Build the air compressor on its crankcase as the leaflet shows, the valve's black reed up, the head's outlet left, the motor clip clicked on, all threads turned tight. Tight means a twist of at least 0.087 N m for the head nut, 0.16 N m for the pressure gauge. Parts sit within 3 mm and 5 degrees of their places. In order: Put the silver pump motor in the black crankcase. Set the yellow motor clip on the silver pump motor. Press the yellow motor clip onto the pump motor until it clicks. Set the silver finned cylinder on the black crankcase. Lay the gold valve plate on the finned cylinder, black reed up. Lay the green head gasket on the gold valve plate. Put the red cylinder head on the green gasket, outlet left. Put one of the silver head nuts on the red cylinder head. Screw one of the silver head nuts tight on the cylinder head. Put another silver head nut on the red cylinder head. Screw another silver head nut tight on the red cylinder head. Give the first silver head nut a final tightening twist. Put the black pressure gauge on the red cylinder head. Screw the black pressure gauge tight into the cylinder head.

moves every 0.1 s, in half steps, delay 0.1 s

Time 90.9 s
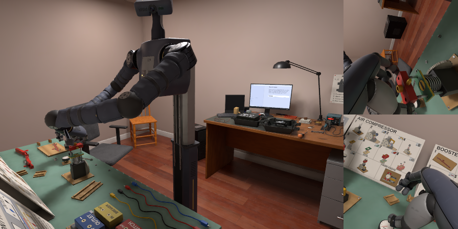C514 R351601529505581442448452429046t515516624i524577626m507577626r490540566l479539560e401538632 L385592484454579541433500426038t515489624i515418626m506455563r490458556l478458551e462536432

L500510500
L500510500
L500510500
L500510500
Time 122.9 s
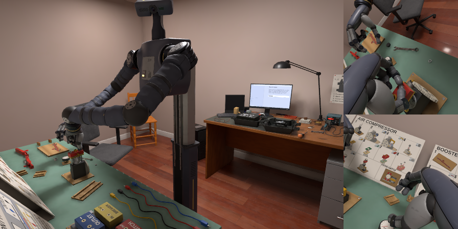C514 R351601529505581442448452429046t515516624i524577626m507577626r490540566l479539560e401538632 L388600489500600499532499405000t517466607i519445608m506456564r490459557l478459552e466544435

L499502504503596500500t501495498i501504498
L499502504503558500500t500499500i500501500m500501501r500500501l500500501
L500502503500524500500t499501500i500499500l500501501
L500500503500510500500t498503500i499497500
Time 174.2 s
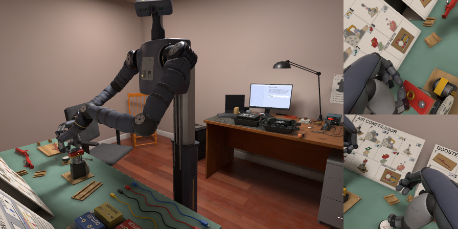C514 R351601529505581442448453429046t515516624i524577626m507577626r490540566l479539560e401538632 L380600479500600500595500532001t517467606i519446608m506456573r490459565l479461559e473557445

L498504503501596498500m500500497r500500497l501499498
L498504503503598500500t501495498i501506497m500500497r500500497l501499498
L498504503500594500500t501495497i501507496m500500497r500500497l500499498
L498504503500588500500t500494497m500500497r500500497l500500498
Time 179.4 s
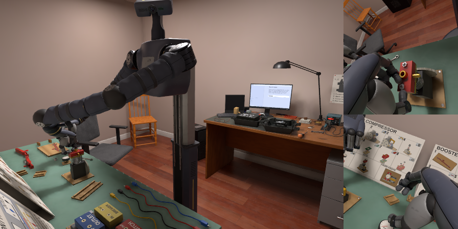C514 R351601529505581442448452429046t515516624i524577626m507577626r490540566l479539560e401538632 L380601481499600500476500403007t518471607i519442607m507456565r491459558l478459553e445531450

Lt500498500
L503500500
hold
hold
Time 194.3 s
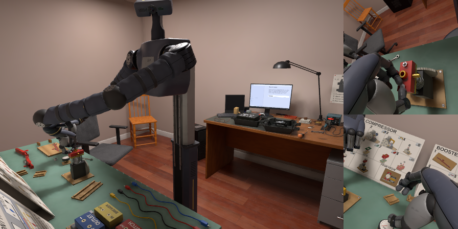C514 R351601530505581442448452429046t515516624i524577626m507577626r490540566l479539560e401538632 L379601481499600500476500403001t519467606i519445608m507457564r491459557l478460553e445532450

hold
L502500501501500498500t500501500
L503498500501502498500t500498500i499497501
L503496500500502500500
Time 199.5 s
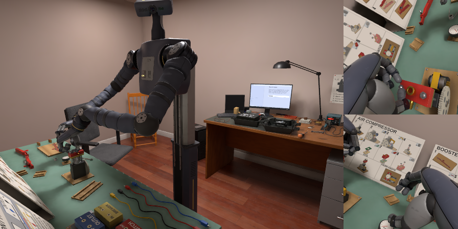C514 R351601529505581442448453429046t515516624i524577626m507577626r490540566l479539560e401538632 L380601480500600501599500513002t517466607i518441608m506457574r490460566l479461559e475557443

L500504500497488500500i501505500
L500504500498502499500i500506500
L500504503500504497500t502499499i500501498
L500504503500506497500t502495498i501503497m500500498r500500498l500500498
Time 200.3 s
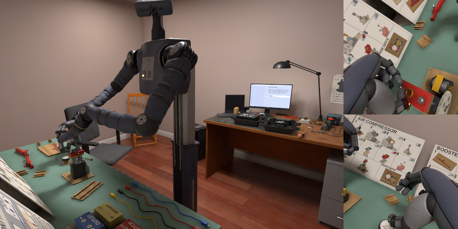C514 R351601530505581442448452429046t515516624i524577626m507577626r490540566l479539560e401538632 L380601480500600500600500509000t517466606i519445608m506457572r490460563l479461557e475556442

L498504503500592500500i500507497m500500497r500500497l500500498
L498504503500590500500t501494497i501507496m500500497r500500497l500500498
L498504503501588498500i501508496m500500497l500500498e457456492
L498506503501588498500m500500497r500499497l500499498
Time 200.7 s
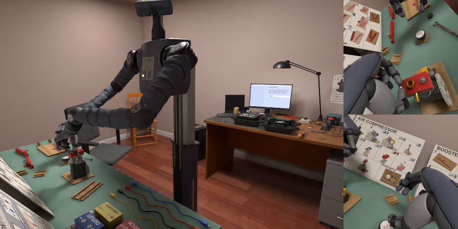C514 R351601529505581442448452429046t515516624i524577626m507577626r490540566l479539560e401538632 L380601480500600499587500450000t517466607i519445608m506457568r490460560l479460554e470545433

L498504503501592498500t500493496m500500497l500499498e442472530
L498504506500596500500m500499498
L498504506500602500500
L501504506501604498500t498492496m500499499r500499499l500499499
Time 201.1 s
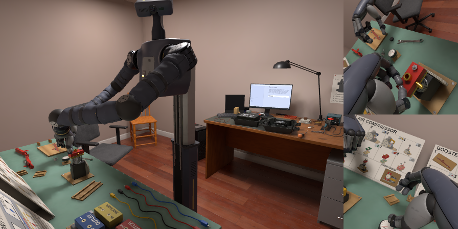C514 R351601529505581442448452429046t515516624i524577626m507577626r490540566l479539560e401538632 L380601480499600499529499404001t519467607i519445608m506456564r490459557l478459552e458538438

L503502507501572498500
L504502505501530498500
Lr499498500
hold
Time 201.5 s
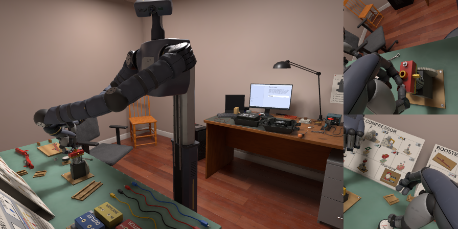C514 R351601530505581442448452429046t515516624i524577626m507577626r490540566l479539560e401538632 L379601481499600500480499402000t519466606i519446608m506455563r490458556l478458551e446534450

L502504504t498495497i501506496r500499500
L502504504501504498500t500498499i501502499r500501500e494492505
L502502504501506498500t500501500i500499500e492488504
Lt500502500i500498500r500501500e492490504
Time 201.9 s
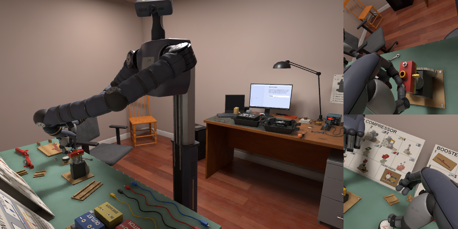C514 R351601529505581442448452429046t515516624i524577626m507577626r490540566l479539560e401538632 L380601481499600500479500402000t518466606i519445608m506455563r490457556l478458551e446533450

Lt500504501i499496500
L503502502500474500500t500505501i499495500
L502502501500442500500t499505501i499492500m500501504r500501504l500501501
L501500496500420500500t499503500i499493500m500501507l501502505e567520423
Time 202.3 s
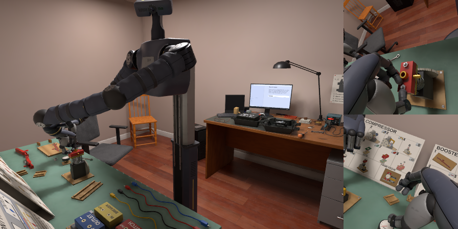C514 R351601530505581442448452429046t515516624i524577626m507577626r490540566l479539560e401538632 L379601482500600500484500401006t519470607i518442608m506455563r490458556l478458551e447532448

L501500496500414500500i499494500m500501507r500503504l500501504
L501500498502440501500t500497499m500500506r500501505l501501506
Lt500496499m500500504
Li500501501r500499503l501501504
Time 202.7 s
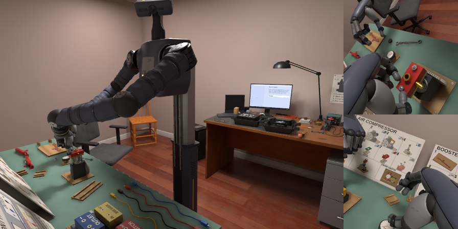C514 R351601529505581442448452429046t515516624i524577626m507577626r490540566l479539560e401538632 L380601481500600500537500407011t518472607i517435607m506457571r490461562l478460556e459536435

Li500503500r500500502
Lm500500501r500500502
Lt499498500
hold
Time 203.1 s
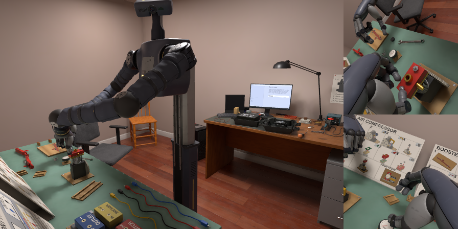C514 R351601530505581442448452429046t515516624i524577626m507577626r490540566l479539560e401538632 L379601481499600500538500408009t518470606i517436608m506457574r490460566l479461559e459536435

L498502499t499498500i500503500
Li501503499
Lt500498500
Li501503499
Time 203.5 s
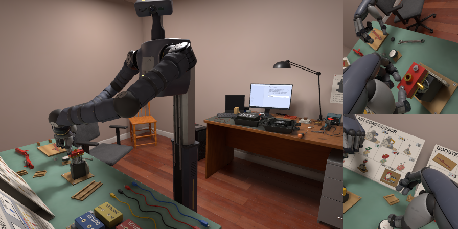C514 R351601529505581442448452429046t515516624i524577626m507577626r490540566l479539560e401538632 L379601481499600500538500408008t517470606i517436609m506457574r490460566l479461560e459536435

Lt500497499
L501500498500490500500i500504498
L501500498500468500500
L501502498498452499500
L501502498500448500500i501504498e523492475
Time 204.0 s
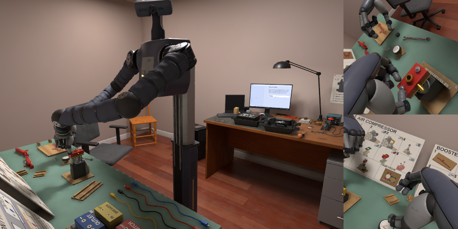C514 R351601529505581442448452429046t515516624i524577626m507577626r490540566l479539560e401538632 L379601481500600500552500415007t517469606i518437608m506457574r490460566l479461560e461536433

L501502498500458500500
L500506500500478500500
L500510500
L500514500i500503499
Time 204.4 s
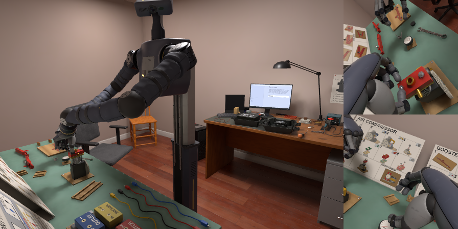C514 R351601529505581442448452429046t515516624i524577626m507577626r490540566l479539560e401538632 L379601480500600499571500430007t517469606i518438607m506457574r490460566l479461560e464535429

L500516500t502492498i501507497m500500499r500500499l500500499
L500516500t502484493i502515492m500500497r500500497l500500497
Lt503477488i504522486
Lm500500497r500500497l501500497
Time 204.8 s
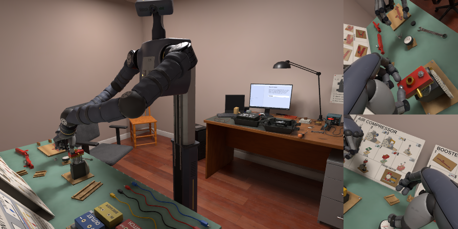C514 R352601529505581442448452429046t515516624i524577626m507577626r490540566l479539560e401538632 L379602480499600499571500430006t517468605i518438607m506457572r490460564l479461558e464535430

Lm500500497r500500497l501499497
Li504521487m500500497r500500497
Lm500500497r500500497l500500498
Lm500500497r500500497l500500498
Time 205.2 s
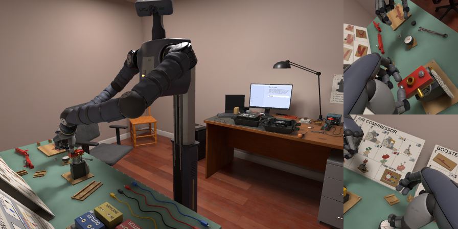C514 R352601529505581442448452429046t515516624i524577626m507577626r490540566l479539560e401538632 L379601480499600499571500430005t517468605i518438607m506457568r490460560l479460554e465535430

hold
Li505521486m500500497r500499498l500499498
hold
hold
Lm500499499r499499499l500499499
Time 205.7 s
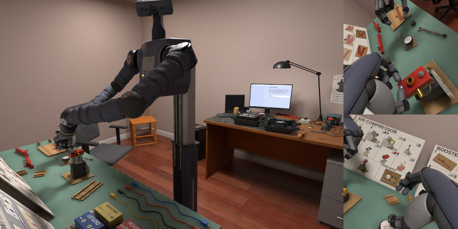C514 R352601529505581442448452429046t515516624i524577626m507577626r490540566l479539560e401538632 L379601480499600499571500430005t517468605i518438608m506457564r491459557l479459552e465535430

hold
hold
Lm500499499r500498499
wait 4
L499516502501506498500
L500516503501518498500
L500516503500528500500
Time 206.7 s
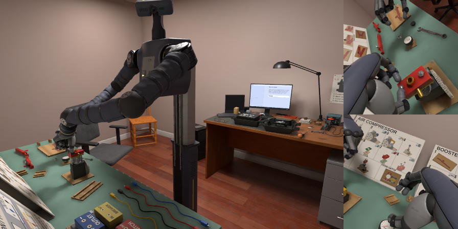C514 R352601529505581442448452429046t515516624i524577626m507577626r490540566l479539560e401538632 L379601480499600500570500429006t517468605i518438608m506455562r490457556l478458551e464535430

L500516503500532500500
L502516504501534498500
L504516505500534497500
L505516506500534497500
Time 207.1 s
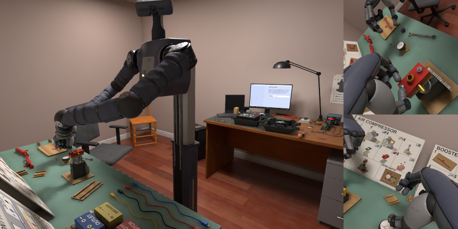C514 R351601529505581442448452429046t515516624i524577626m507577626r490540566l479539560e401538632 L379601480499600500554501416006t519467605i518438608m506455562r490457556l478458551e462536432

L505516506501536498500
L507516507500530500500
L508516506498518499500t498479489i505522485
hold
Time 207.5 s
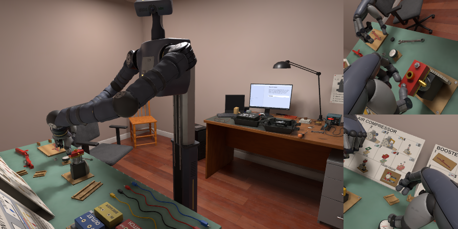C514 R351601529505581442448452429046t515516624i524577626m507577626r490540566l479539560e401538632 L378601480499600500535501406006t522467605i518438608m506455562r490457556l478458551e458536436

hold
L511514505501506498500t499483492i504518489
L511512505t499493497i502508496
L511508505t500501500i500499500
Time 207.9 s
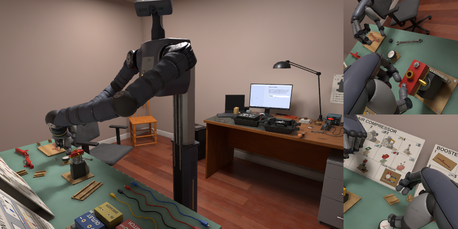C514 R351601529505581442448452429046t515516624i524577626m507577626r490540566l479539560e401538632 L378601480499600500532500405006t522467605i518438608m506455562r490457556l478458551e457536437

L511504505
L509500504500496500500
L505496503500484500500i500501500
L502498501500458500500e524494470
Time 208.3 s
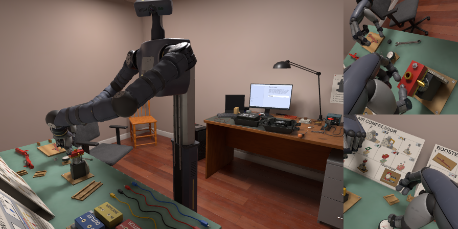C514 R351601529505581442448453429046t515516624i524577626m507577626r490540566l479539560e401538632 L379601480500600500533500405008t521468605i518436608m506455562r490457556l478458551e458536436

L503500500500432500500i501502499e539502462
L502498501502438501500i500501499e539514476
L499496502502468501500
Lt500499500m500500501
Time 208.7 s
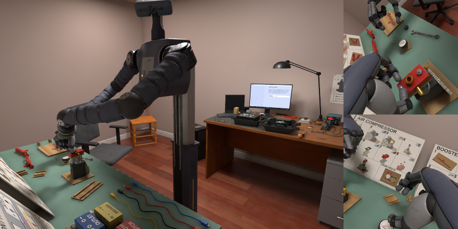C514 R351601529505581442448453429046t515516624i524577626m507577626r490540566l479539560e401538632 L379601480500600500566500425007t521469605i518437608m506455562r490457556l478458551e465537430

hold
hold
L500502497500474500500
L501502496500448500500t499498499
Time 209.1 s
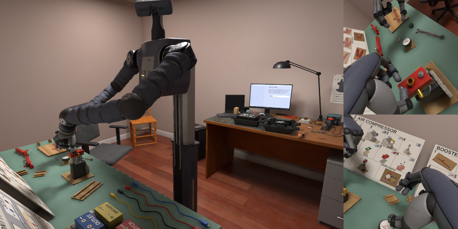C514 R351601529505581442448452429046t515516624i524577626m507577626r490540566l479539560e401538632 L379601481500600500569500427007t522469606i518438607m506455563r490457556l478458551e465537430

L501500498500438500500
L500500500500442500500
L500504500500462500500
L500510500
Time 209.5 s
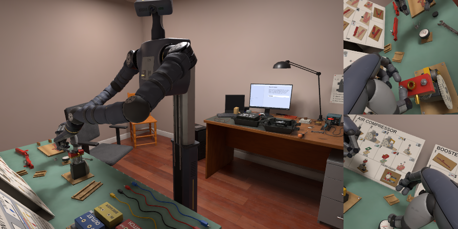C514 R351601529505581442448452429046t515516624i524577626m507577626r490540566l479539560e401538632 L379601480500600500590500456006t521468605i518438607m506455563r490457556l478458551e469540429

L500512500
L500516500t496500501i500503501m500502511r500503510l501502509
hold
Lt497501501i500504501
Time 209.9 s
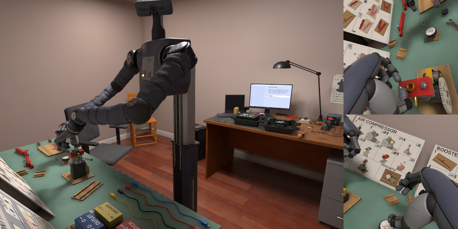C514 R351601529505581442448452429046t515516624i524577626m507577626r490540566l479539560e401538632 L379601480499600500594501466006t521468605i518438607m506456566r490458558l479459553e470541430

Li500504501
Li500504501
Li500504501
Li500504501
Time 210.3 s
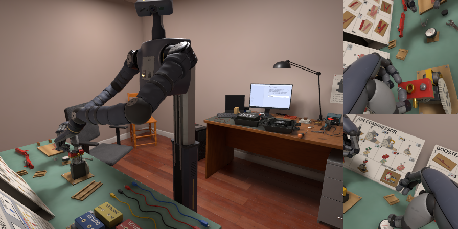C514 R351601530505581442448452429046t515516624i524577626m507577626r490540566l479539560e401538632 L379601481499600500594501466005t519470606i518442607m506457574r490460566l479461560e469541430

L502518494i501504501
Lt499500501i501504501
Li500504501
Lt499496499i500502499
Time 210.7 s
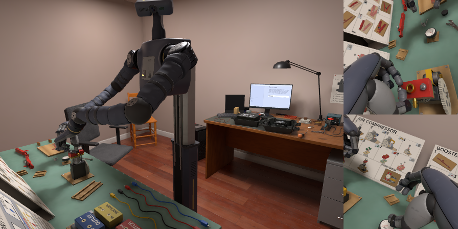C514 R351601530505581442448452429046t515516624i524577626m507577626r490540566l479539560e401538632 L379601481499600500594501466002t519469606i520447607m506457574r490460566l479461560e469541430

Lt500487495i502508494m500500498r500499498l500500498
Lt501479489i503515488m500500497r500500497
Lt502479488i505519486m500500497r500500497l501500497
Lm500500497r500500497
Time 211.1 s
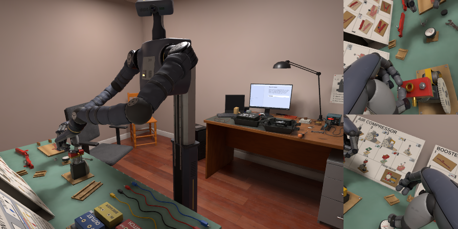C514 R352601530505581442448452429046t515516624i524577626m507577626r490540566l479539560e401538632 L380601481499600500594501466000t519467606i519446607m506457572r490460563l479461558e470541430

Lm500500497r500500497l501500498
Lt502479487m500500497r500500497l500500498
hold
Lm500500497r500499497l500500498
hold
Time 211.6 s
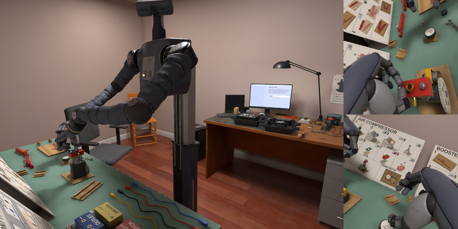C514 R352601530505581442448452429046t515516624i524577626m507577626r490540566l479539560e401538632 L380601481499600500594501466000t519466606i519446607m507457568r490460560l479460555e470541430

Lm500500497r500499498l500499498
hold
Lm500499498r499499498l500499498
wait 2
Lm500499499r500498499l500499499
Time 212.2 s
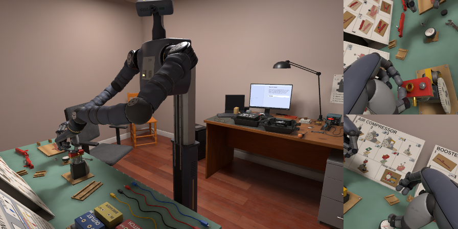C514 R352601530505581442448452429046t515516624i524577626m507577626r490540566l479539560e401538632 L380601481499600500594501466001t519466606i519446607m507456564r490458556l478459551e470541430

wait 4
L496518495498502499500
L496518495498512499500
L495520497500524497500
L495520497500532497500
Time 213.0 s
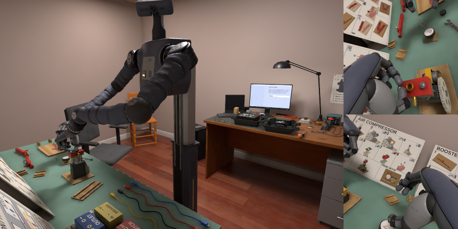C514 R352601530505581442448452429046t515516624i524577626m507577626r490540566l479539560e401538632 L380601480499600500593501464001t519466606i519446607m507455563r490457555l478458551e469541430

L495518497500532500500
L497518498500532500500
L496518499500532497500
L496518499500532497500
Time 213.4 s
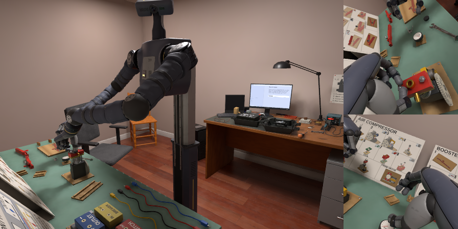C514 R352601530505581442448452429046t515516624i524577626m507577626r490540566l479539560e401538632 L380601480499600500582501443001t521466606i519446607m507455563r490457555l478458551e467537429

L497518500498532499500
L497518500498520499500
hold
hold
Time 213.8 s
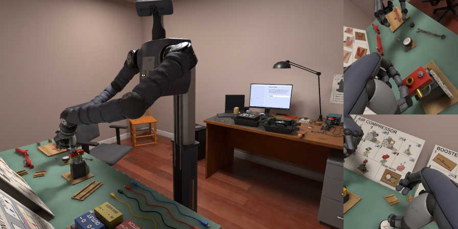C514 R352601529505581442448452429046t515516624i524577626m507577626r490540566l479539560e401538632 L379601480499600500569501428000t524466606i519446607m507455563r490457555l478458551e465536430

L498518499501504498500t498484491i503515490
L498516499t499494497i501505497
L498512499498504499500t500501500i500499500
L498506499498500499500t500503500i500498500
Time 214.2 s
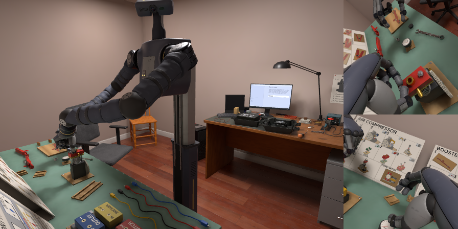C514 R352601530505581442448452429046t515516624i524577626m507577626r490540566l479539560e401538632 L379601480499600501568501427000t524466606i519446607m507455563r490457555l478458551e465536430

L498502499498494499500t500504501i499496500
L498500499498488499500t500505502i499495501
L500498500500490500500t496505501i498492501m500501505r500502504l500502504
Lt494504501i499494501m500501506r500501503l500501503
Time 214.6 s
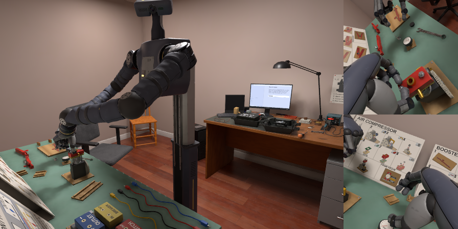C514 R351601530505581442447452429046t515516624i524577626m507577626r490540566l479539560e401538632 L379601480500600499571500429005t524469606i519443607m507455563r490457555l478458551e465536430

Lt494501500i500497500m500500506r500502506l501502505
Lt497497500m500500506r500501503l501500503
L500500500m500501505l500500503
L500490500t500497500r500500502l500500503
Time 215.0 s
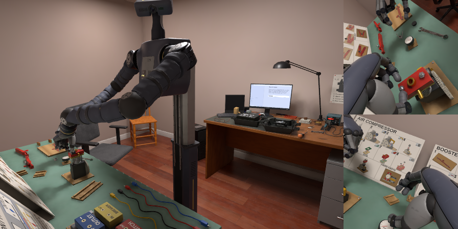C514 R351601529505581442448452429046t515516624i524577626m507577626r490540566l479539560e401538632 L379601480500600500572500431010t518472607i518437607m507456570r490459561l478460556e465536429

L502480501m500500502l500500502
L507474507500494500500r500500502
L516476516500488500500r500500502l501500501
L526486526500482500500r500500502e510494485
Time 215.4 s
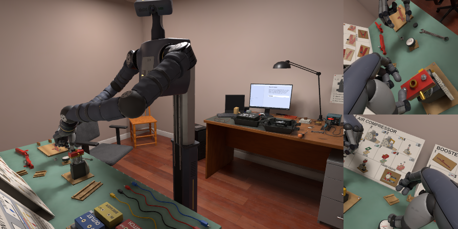C514 R351601529505581442448452429046t515516624i524577626m507577626r490540566l479539560e401538632 L380597481500600500573500432007t518469607i518437607m507457574r490459563l478460558e466535428

L533496533500478500500r500500502
L530506531500480500500l500501501
L521514522500484500500r500501501
L512520511500490500500
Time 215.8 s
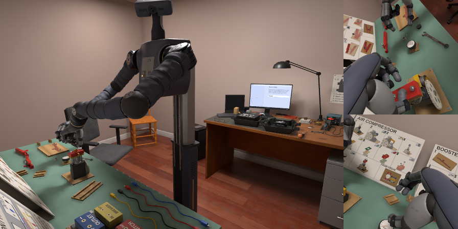C514 R351601529505581442448452429046t515516624i524577626m507577626r490540566l479539560e401538632 L385596487500600500582500443007t518468607i518437607m507456574r490459566l479461559e469535426

L504520505
L502514501
hold
hold
